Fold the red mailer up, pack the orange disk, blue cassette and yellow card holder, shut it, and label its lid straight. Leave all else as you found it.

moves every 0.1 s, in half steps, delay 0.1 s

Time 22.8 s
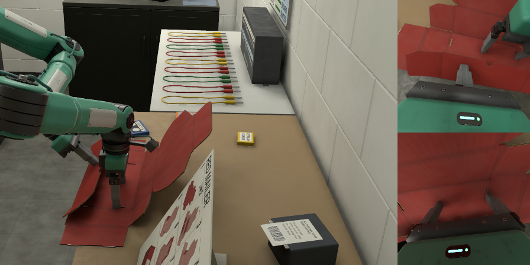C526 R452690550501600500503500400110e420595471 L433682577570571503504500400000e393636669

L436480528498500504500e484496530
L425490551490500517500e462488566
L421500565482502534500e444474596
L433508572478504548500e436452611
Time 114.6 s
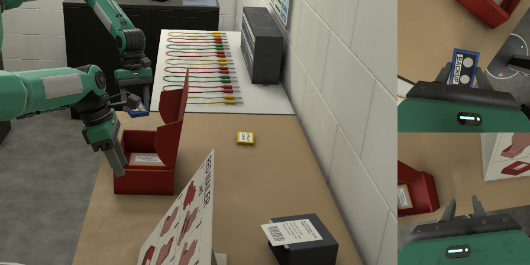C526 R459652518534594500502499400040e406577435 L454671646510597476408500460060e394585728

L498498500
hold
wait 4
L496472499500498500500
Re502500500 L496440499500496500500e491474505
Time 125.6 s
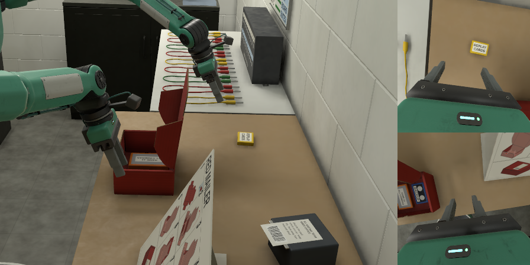C526 R459653518534594500502499400040e406577435 L526662650545589498495500400101e428579695

L573558439500502492507
R498498501 L556550446500502492500
L540538458500502494500
L520518475
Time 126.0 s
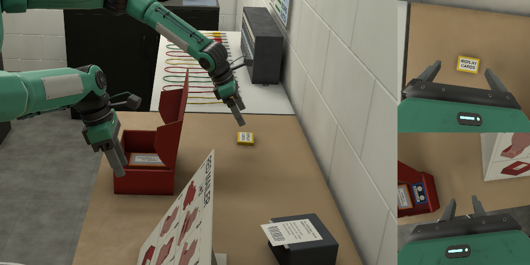C526 R459653518534594500502499400040e406577435 L541674639549587497493500400110e436591679

L503504490
hold
hold
hold
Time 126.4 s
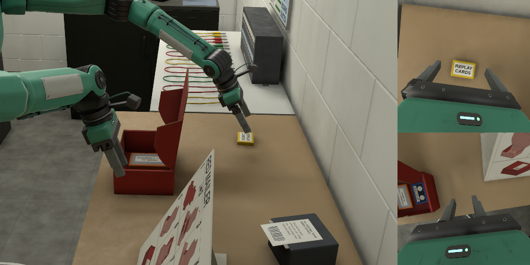C526 R459652518534594500502499400040e406577435 L542675637550587497493500400110e437592677

hold
hold
L496498499
hold
hold
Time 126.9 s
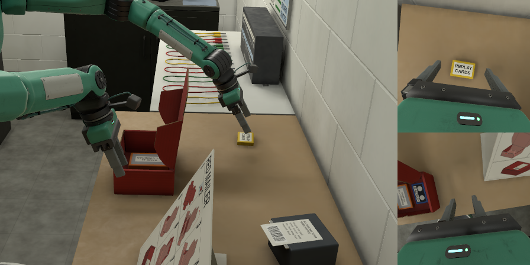C526 R459653518534594500502499400040e406577435 L542676636550587497493500400110e437592677

hold
L498514499
L498530499e504520480
L498538499
L499536502
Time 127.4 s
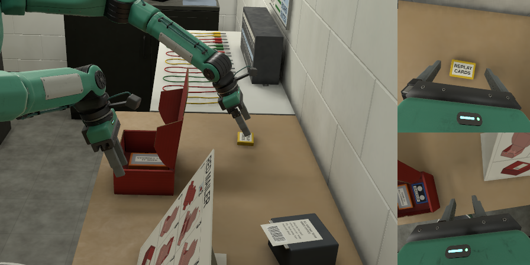C526 R459653518534594500502499400040e406577435 L542680636550587497493500400110e437595675

L498536499
L498532501
L496518501
L496504501
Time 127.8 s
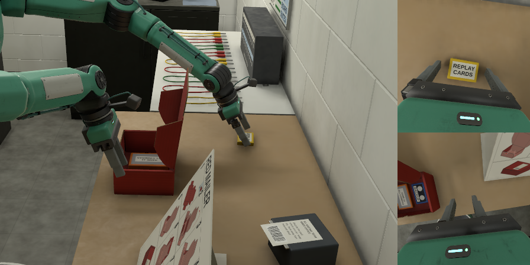C526 R459653518534594500502499400040e406577435 L543688636550587497493500400110e437600673

hold
L498496501500500500497
hold
hold
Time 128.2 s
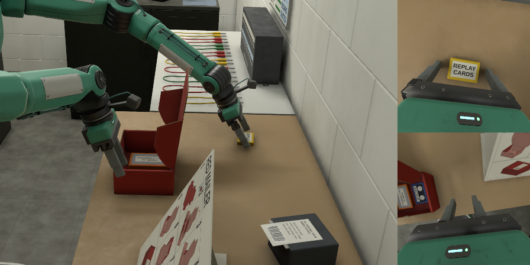C526 R459653518534594500502499400040e406577435 L543688636550587497493500400107e437600672

L496498499500500500497
hold
L498498501500500500497
hold
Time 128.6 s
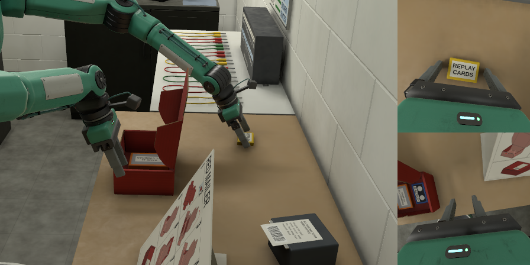C526 R459653518534594500502499400040e406577435 L543688636549587497493500400101e438600672

L498496501499500498497
hold
L496498501500500500497
L496498501
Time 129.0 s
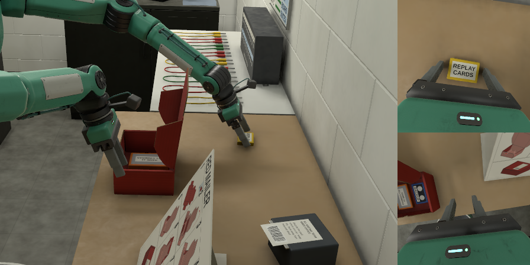C526 R459652518534594500502499400040e406577435 L543688636550587497493500400095e437600673

L498498501500500500497
hold
L496498501500500500497
hold
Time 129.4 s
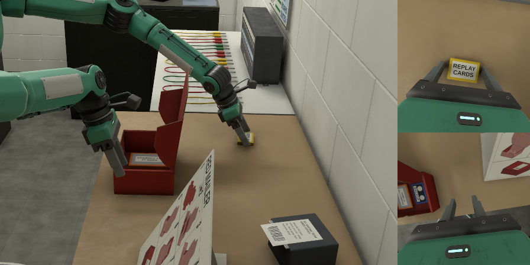C526 R459653518534594500502499400040e406577435 L543688636550587497493500400089e437600673

L498496501500500500497
hold
L498498501500500500496
hold
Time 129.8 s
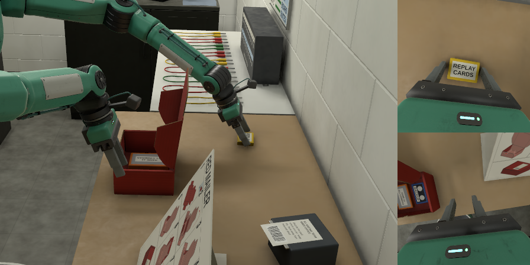C526 R459653518534594500502499400040e406577435 L543688636550587497493500400082e437600673

L496498501500500500497
hold
L498496501500500500497
hold
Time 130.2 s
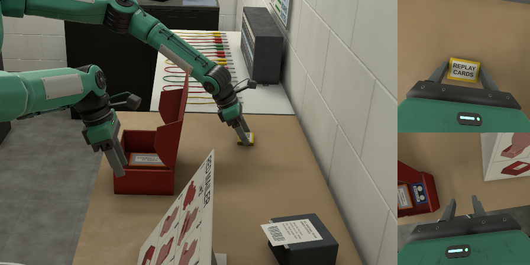C526 R459653518534594500502499400040e406577435 L543688636550587497493500400076e437600673

L498498499501500498497
hold
L496498501500500500497
hold
L498498501500500500497
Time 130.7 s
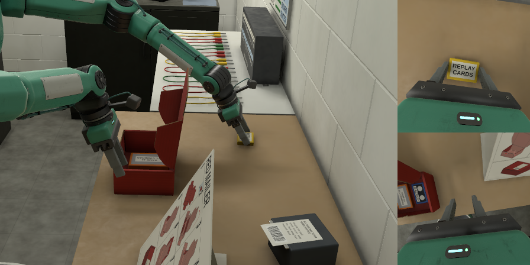C526 R459653518534594500502499400040e406577435 L543688636550587497493500400074e437600673

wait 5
L496488501
L496470501
L498450501e502470507
L497438503e501464511
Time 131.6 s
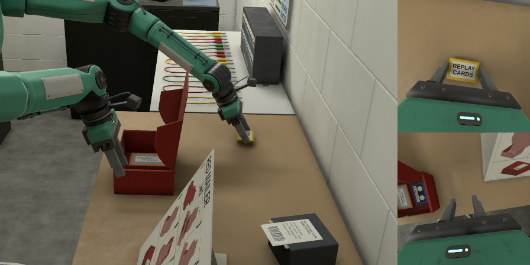C526 R459653518534594500502499400040e406577435 L543684636550587497493500400074e437596675

L498434501e498466512
L496444501e500472508
L498460501
hold
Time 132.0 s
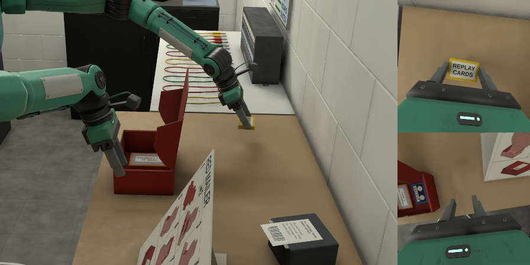C526 R459652518534594500502499400040e406576435 L542671636550587497493500400074e437589678

hold
hold
hold
L496468501
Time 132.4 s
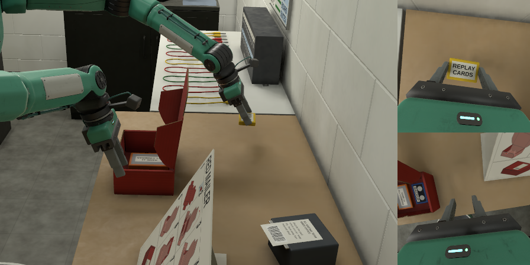C526 R459653518534594500502499400040e406576435 L543671636550587497493500400074e437589678

L496434501
Re503502503 L498402501e496452511
L498386501e495444509
L498374501e493442508
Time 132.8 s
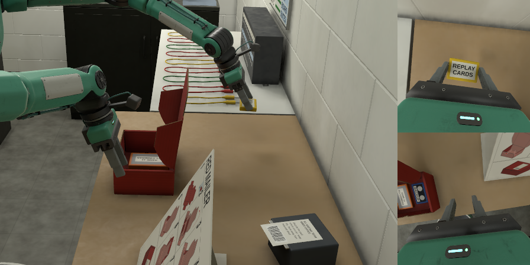C526 R459653518534594500502499400040e406577435 L543652636550586497493500400074e436578681

L498376501e493442504
L498374501e494446500
L496374501500498500500e493446496
L490378497e492446493
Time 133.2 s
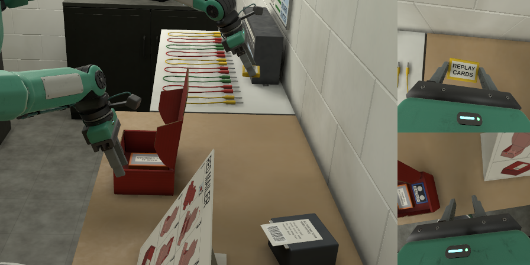C526 R459653518534594500502499400040e406576435 L542624636550587497493500400074e433565683

L480382490
L452402473500498500500
L424428456
L405460448500496500500e475456520
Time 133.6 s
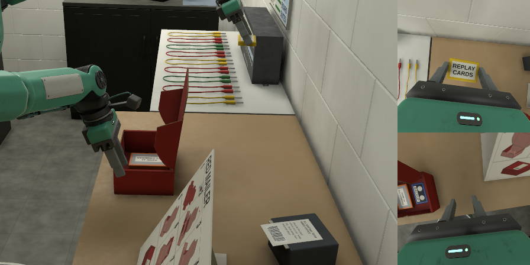C526 R459653518534594500502499400040e406576435 L533603630550586497494500400074e428553686

L395484441e476460516
L394498438500496500500e480470511
L392502437e486474504
L394502438499498502500e490476497
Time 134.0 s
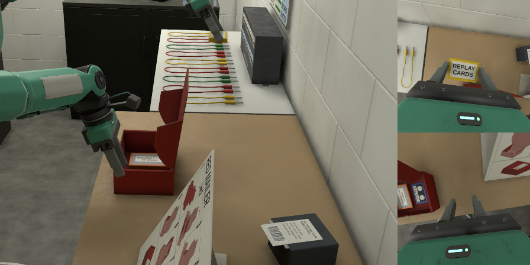C526 R459652518534594500502499400040e406576435 L510601617551586499497501400074e423544689

L392502437499496502500e493474489
L390502437e495472482
L392502436499498502500e499472477
L392508436499496502500e503474470
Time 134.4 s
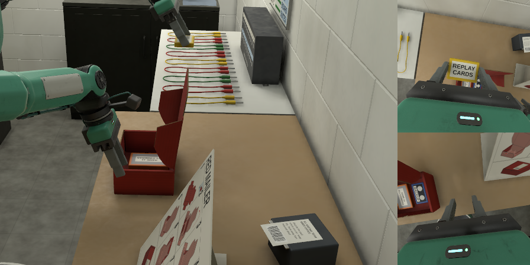C526 R459652518534594500502499400040e406576435 L487601602550586500499501400074e421538686

L397518439e509482463
L413548450500498500500e520500462
L432580462498498499500e531520461
L462604480e537540467
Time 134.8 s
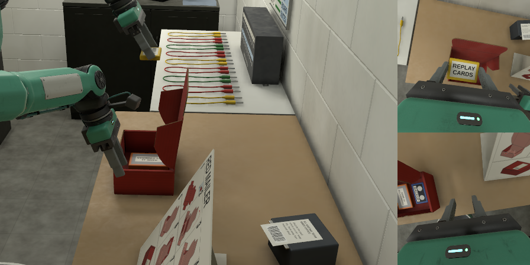C526 R459652518534594500502500400040e406576435 L468611591551586501502500400074e425536678

L485618493499500502500e539556474
L494622500e539564476
L495622503e537572480
L497620503e536578480
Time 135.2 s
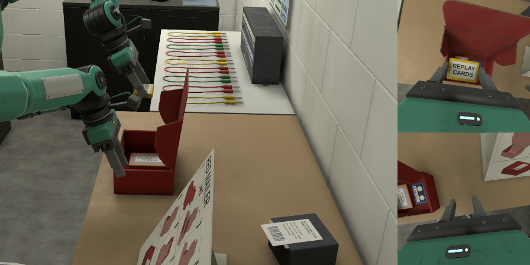C526 R459653518534594500502499400040e406576435 L466638590550587501502500400074e433550673

L497616503e531580480
L497594503e522566482
L495572503e515552486
L498536501
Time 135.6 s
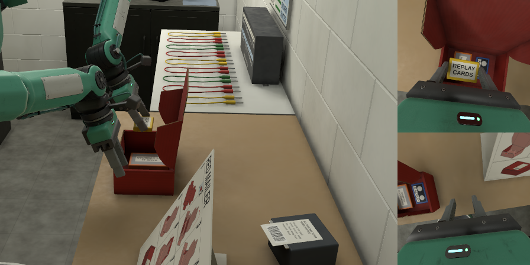C526 R459653518534594500502500400040e406576435 L466660590550587501502500400074e438564669

L498510501
hold
hold
hold
hold
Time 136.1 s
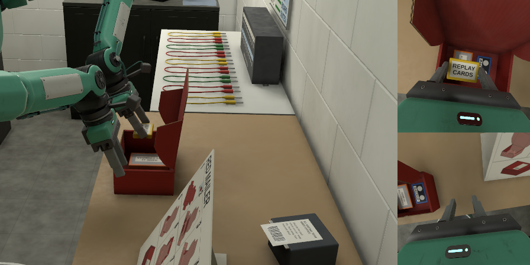C526 R459653518534594500502500400040e406576435 L466662590550587501502500400074e439565669

L499496504
hold
hold
hold
L501520502
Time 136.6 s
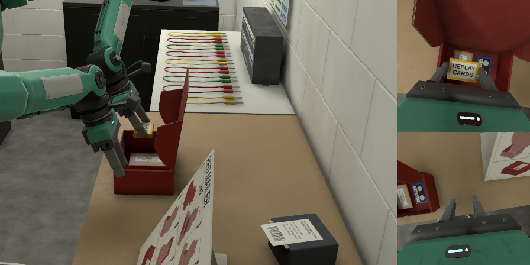C526 R459653518534594500502500400040e406576435 L466662590550587501502500400074e438565669

L506544502
L510560501e510544486
L512566502e510548482
L506558502e507540490
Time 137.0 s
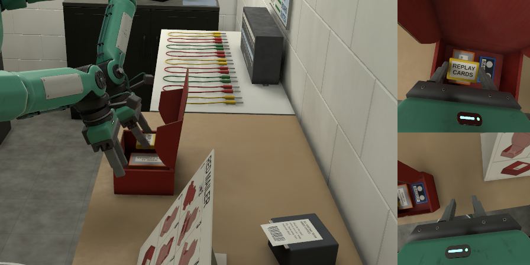C526 R459653518534594500502500400040e406576435 L469674590550587501502500400074e440574667

L501544502
L499530502
L499522502
L498510501
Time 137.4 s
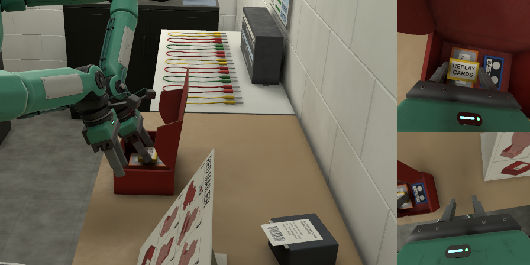C526 R459653518534594500502499400040e406576435 L469682590550587501502500400074e441580665

hold
hold
L497498503500500500513
hold
L499498502
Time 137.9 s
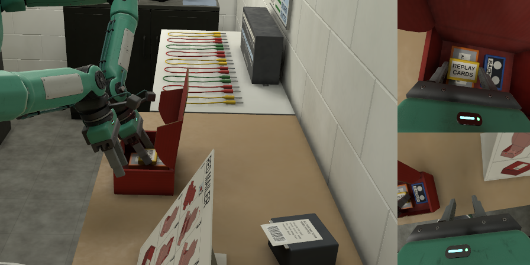C526 R459653518534594500502500400040e406576435 L469682590550587501502500400086e441580665

hold
hold
hold
L498494501
L498472501
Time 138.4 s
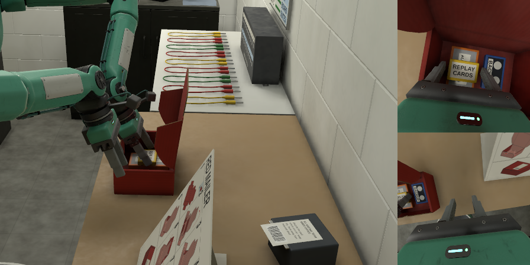C526 R459653518534594500502500400040e406576435 L469682590550587501502500400087e441580665

L497446503e496460507
L487426502e493444508
L477418501e490442512
L464432501e491456510
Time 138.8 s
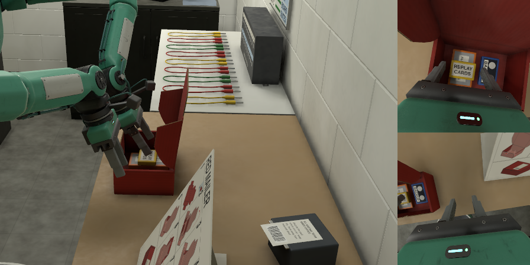C526 R459652518534594500502500400040e406576435 L468670590550587501502500400087e439569668

L458454500e494472506
L472476502e497486503
L489492501
L498498501
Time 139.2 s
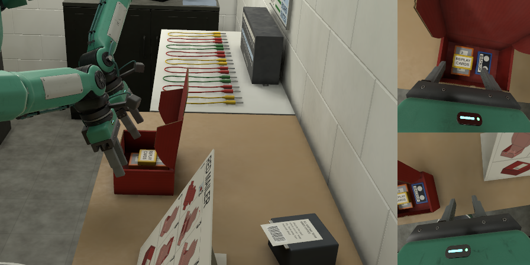C526 R459652518534594500502500400040e406576435 L461661590550587501502500400087e439565669

hold
hold
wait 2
L498500501
hold
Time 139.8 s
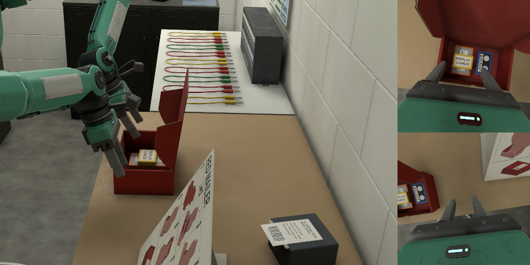C526 R459653518534594500502500400040e406576435 L461661590550587501502500400087e439565669

hold
hold
R505498510512510510500 L496494528494516492493
R513498519525522522503 L495488557490536486481
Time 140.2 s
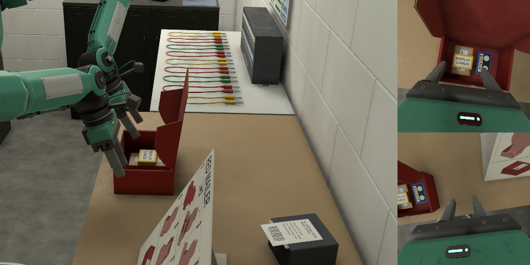C526 R460653518531595503499503400040e406576435 L461661592552586498497499400081e437565672

R522498532536534532500 L493482586485552481500e431492650
R528498538544544541500 L488478599482564478489e395500679
R532498539549548546500 L491476598479574475500e364506682
R534494540552550547504 L500476590477578472496e353514658
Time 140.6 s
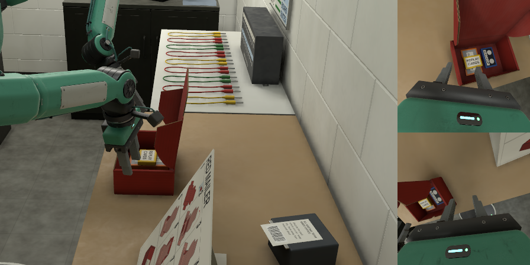C526 R466653526507596527464528411043e409579437 L460657612556574461451491413057e415565709

R534492538550550547500 L525474560478578470500e392518599
R537492536549548544500 L554474527480578471500
R541494536551548545500 L579476501480578471500
R544492534552550547504 L596476488478582470500
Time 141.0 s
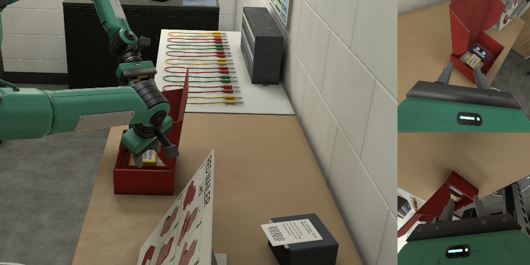C526 R475651534492578561424536445047e411587439 L471652620535554423410498457053e403568721

R545488537552552549500 L584476484480572475500
R545486539550550547500 L560480487485554481500e558550453
R535486530543542538500 L531486493489530488500
R525488520533532529500 L507492498495510496500
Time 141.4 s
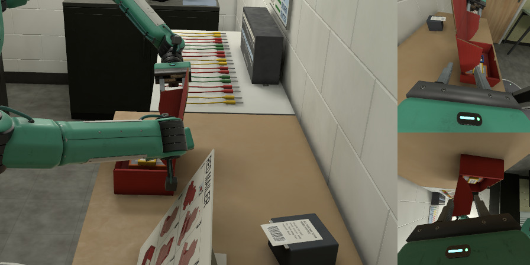C526 R485649542497549587402517487051e412599441 L486649618507541409400509497053e414578713

R512490514520520517500
R502496507
R499498502502502501500 L499500502500500500500
hold
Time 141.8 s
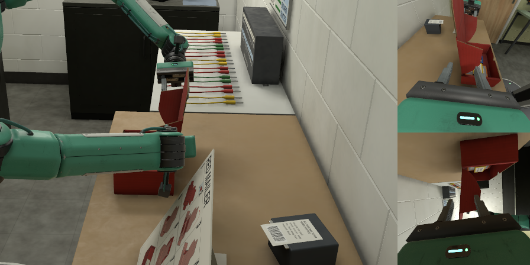C526 R487648543502541591400509498051e412602441 L486648618506540409400509498053e414578712

L498498499
R495498517 L497498482
R494500540499498502500e521498519 L497498461499500502496
R494500555e533498529 L496498444
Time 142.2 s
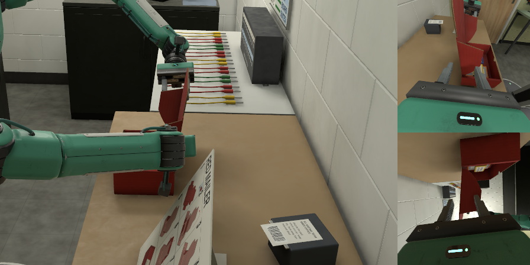C526 R487648547501541591400509497051e414602443 L486648614505540409400509498049e416578710

R494500561 L497498441500498500500
R488500561500500492500 L490500443501498490500
R482500557500500479493 L479500447501500475493
R468504543501500463500 L464504462502500461500
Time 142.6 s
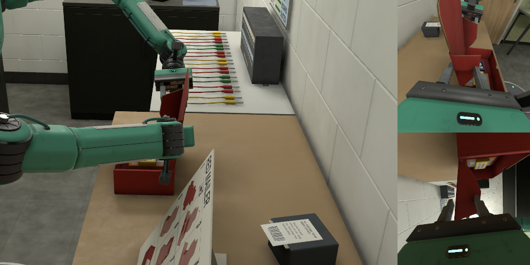C526 R485649560503540591401516497045e418603447 L484649601510540409402517497043e419580708

R456508522501500448493 L449512482501500450493
R449516509501502442500 L445518494501500444500
R448522507503500442493 L447524496501500444493
R453526509502500446500 L456530499501500448500
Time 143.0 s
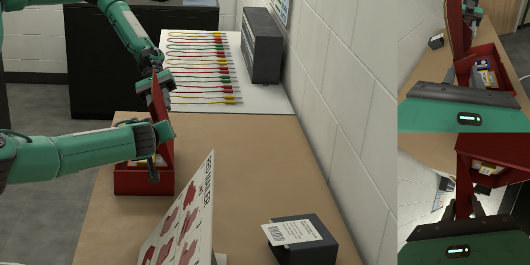C526 R475653564520534592416555497032e408611441 L473653599525534409416555498029e409595717

R465526510501500454493 L466528500501500456493
R478518510501500471500 L475522520500500473500
R490506505501500490493 L486512546500500494520
L492498573504498507500
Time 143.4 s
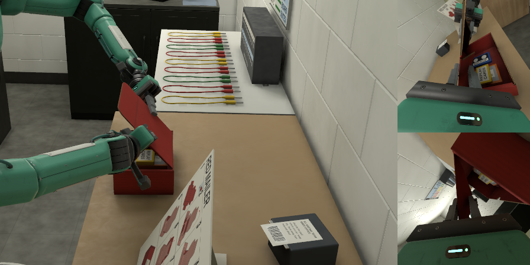C526 R470656565527528592431572498019e403619440 L468657603531529410429571498029e399606722

R498500499500500500493 L498484589511496512522
L501472563517494514500
R498500499500500500496 L504466526523492515500
L506464502524490516500e540378479
